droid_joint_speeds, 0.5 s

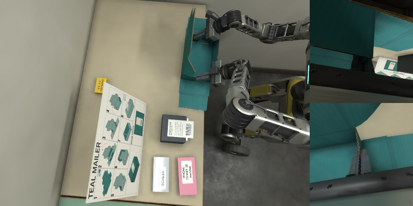R joints 16 23 -9 116 22 -85 10, 507 -239 48, 64 9 -76, 14 -99 1, 2. L joints 97 1 -120 107 44 -84 -52, 453 -14 54, 74 10 -67, -14 99 -1, 3. Torso joints 361. Base. Camera 581 426 1011, 5 -27 -96, -97 -23 1

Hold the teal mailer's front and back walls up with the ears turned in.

[0.00, 0.00, 0.00, 0.00, 0.00, 0.00, 0.00, 1.00, -0.01, 0.03, 0.02, -0.03, 0.06, 0.05, -0.07, 1.00, -0.001, 0.000, 0.000, 0.000]
